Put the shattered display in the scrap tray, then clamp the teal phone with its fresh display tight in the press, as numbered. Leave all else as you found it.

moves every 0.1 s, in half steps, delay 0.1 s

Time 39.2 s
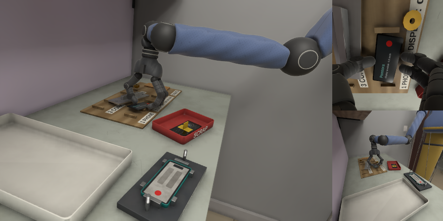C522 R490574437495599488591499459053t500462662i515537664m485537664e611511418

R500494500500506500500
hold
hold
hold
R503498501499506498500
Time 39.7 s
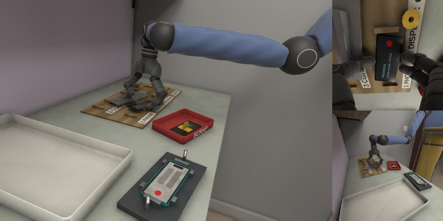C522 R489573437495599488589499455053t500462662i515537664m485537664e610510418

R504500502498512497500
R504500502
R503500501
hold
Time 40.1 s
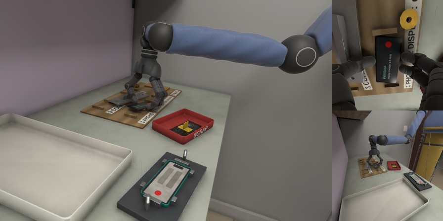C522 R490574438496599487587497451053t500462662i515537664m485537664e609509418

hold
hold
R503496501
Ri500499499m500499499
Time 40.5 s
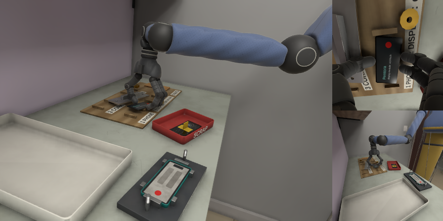C522 R490574438496599487587497451053t500462662i515537664m485537664e608509417

Rt500504497i500495496m500495496
Rt500504496
Ri500496497m500496497
Rt500499501i500501500m500501500
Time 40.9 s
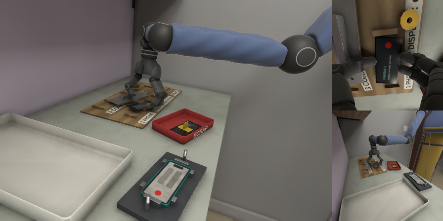C522 R490574438496599487587497451046t500465659i515533661m485534662e608509418

Rt500499503i500500501m500499500
Rt500502502i500498500m500497499
Rt500506498i500495498m500494497
Rt500504498i500497498m500496498
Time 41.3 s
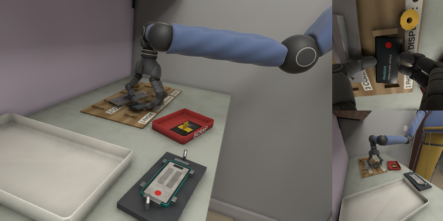C522 R490574438496599487587497451046t500465661i515533661m485535662e608509418

Rt500501499m500497498
Rt500501499
Ri500498499
hold
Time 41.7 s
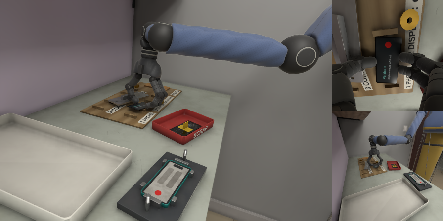C522 R490574438496599488587497451045t500465660i515533660m485533660e608509418

hold
R503494498
R502492496
R500484496
R501474497t500503498
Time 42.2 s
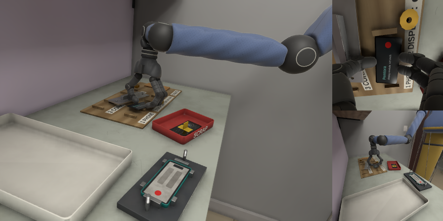C522 R490574438496599488587497451045t500465660i515533660m485533660e609509418

R502460496500490500500
R505448492502472503500
R509446469503454505500
R515454440503442505500
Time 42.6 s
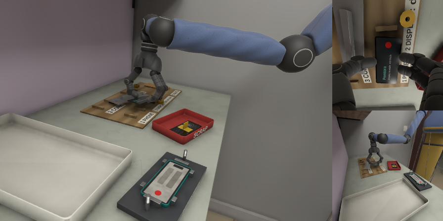C522 R489567437496599488591498459045t500465659i515533660m485533660e610510423

R520468413503434505500
R522482398504426507500
R525492391504420507500
R526494388504416507500
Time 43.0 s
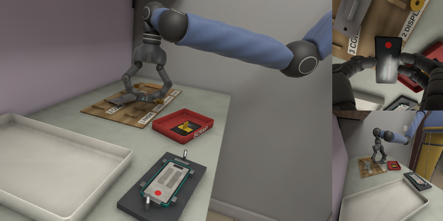C522 R493560420498599490600503507045t500465659i515533660m485533660e615514423

R524494392504412507500
R525496391503408505500
R526494388503406505500
R525494387503406505500
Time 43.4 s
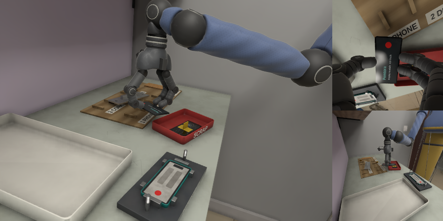C522 R498560396499600493574505568045t500465659i515533660m485533660e622518414

R525494391503406505500
R525494391502406503500
R525494391501408502500
R524494389501410502500
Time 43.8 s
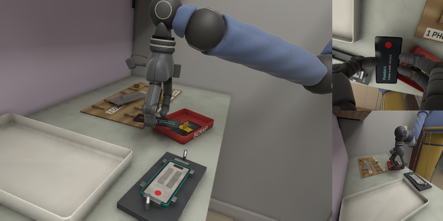C522 R504559373500600496510504599045t500465659i515533660m485533660e626521404

R524494389501414502500
R525494391501420502500
R524500397500426500500
R521510408500432500500
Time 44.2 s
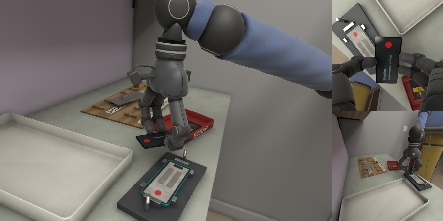C522 R509559349502600498447502585045t500465659i515533660m485533660e628520392

R515524432500442500500
R509538462500450500500
R503540486498468501500
R502528496497486499500
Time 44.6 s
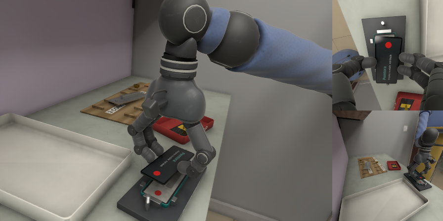C522 R512564334503600500415502553045t500465659i515533660m485533660e629519384

R503514498
R503504498
hold
R502498499
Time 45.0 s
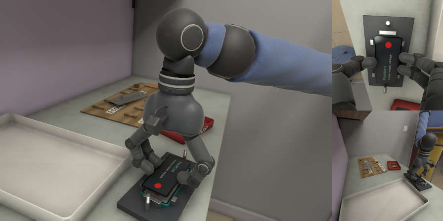C522 R512569334503600499412503547045t500465659i515533660m485533660e630520383

hold
hold
Rt500502499i500497499
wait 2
R505504497501498502500
R505508497
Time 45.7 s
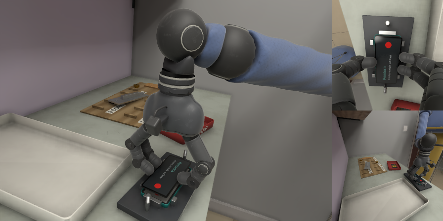C522 R512569334503600499412503547045t500465659i515533660m485533660e630520383

R505508497
R503506498
hold
R502500499
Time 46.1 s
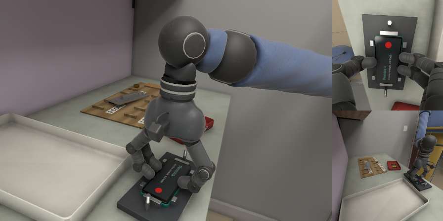C522 R513571333502600500412502547045t500465659i515533660m485533660e630520384

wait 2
Rm500498500
Rt500501500i500499500m500499500
Rt500500501i500501500m500501500
Rt500498502i500502500m500502500
R502496499t500498503i500502501m500502501
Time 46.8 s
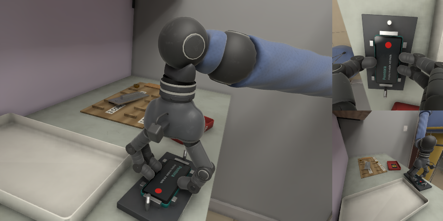C522 R513571333502600499412502547045t500465659i515533660m485533660e630520384

hold
Rt500500499i500502502m500502502
R503496498
Rt500500499
R502490499t500499501
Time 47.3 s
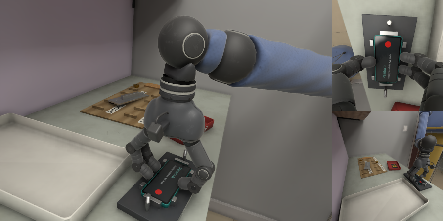C522 R513571334502600499412502547050t500464660i515536662m485536662e630520384

R502480499
R502468499
R503460498t500499500
R503458498
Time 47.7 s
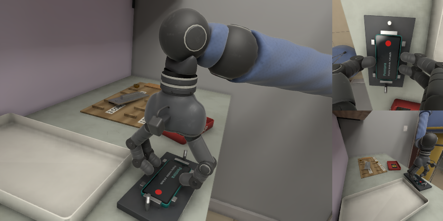C522 R513568334502600499412502547051t500463661i515536662m485536662e630520384

R502464499
R502474499e494494490
R502486499500500500500
hold
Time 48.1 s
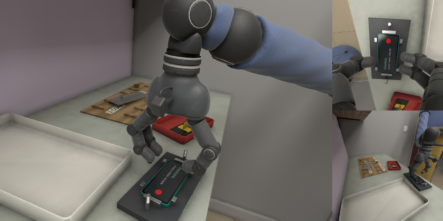C522 R513561334502600499412502547051t500462661i515536662m485536662e630519383

hold
hold
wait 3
R501490506501506502500
R500484519501514502500
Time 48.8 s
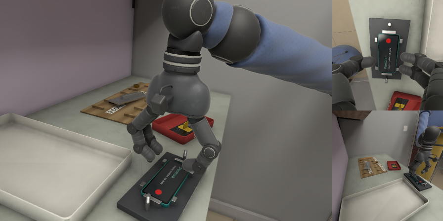C522 R513560334502600499412502547051t500462661i515536662m485536662e630519382

R499486545500518500500
R498492569500520500500
R498498597500522500500
R495498615500524500500
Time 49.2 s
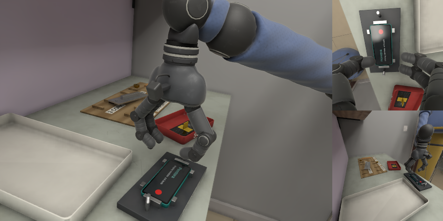C522 R512558343502600499418502557051t500462661i515536662m485536662e630521387

R494498625502526499500
R494496630503528501500
R496498629503530501500
R496498629503530501500
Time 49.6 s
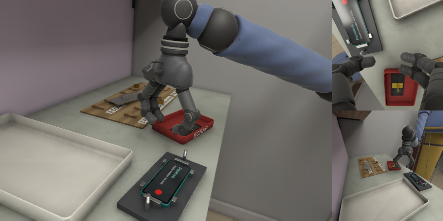C522 R510558370501600499431502572051t500462661i515536662m485536662e633524399

R494496630502532499500
R494496632502534499500
R494496630503534501500
R494498630503534501500
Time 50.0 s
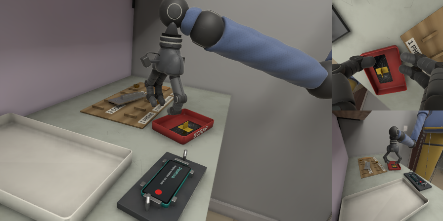C522 R509558399502600499450502587051t500462661i515536662m485536662e633525410

R494496630501532502500e492494545
R494496630501532502500e490492546
R496496629503534501500e486490550
R496496629503534501500
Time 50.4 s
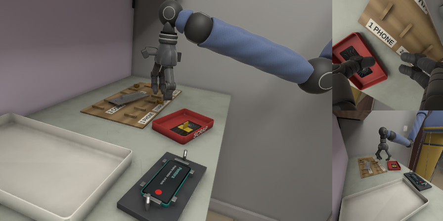C522 R507558428501600498474502596051t500462661i515536662m485536662e632524421

R494496630503532501500
R494496632503530501500
R494496630503530501500
R496496629503528501500
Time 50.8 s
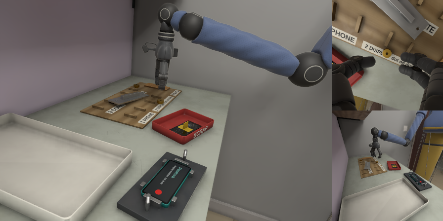C522 R505558456500600499498501600051t500462661i515536662m485536662e629521432

R496494629503526501500
R494494630501526502500
R494496625501524502500
R496500617503522501500
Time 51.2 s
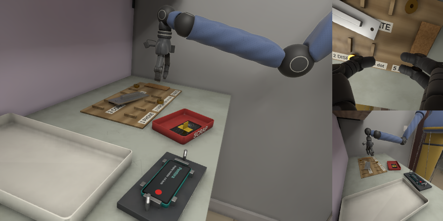C522 R503558485500600499519501598051t500462661i515536662m485536662e623516443

R498508597503518501500
R500516573503514501500
R499520538
R501522513503502501500
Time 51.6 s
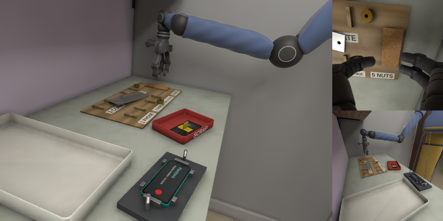C522 R502561507500600499532501595051t500462661i515536662m485536662e618510452

R502514499
R502504496
R502498496501500502500
hold
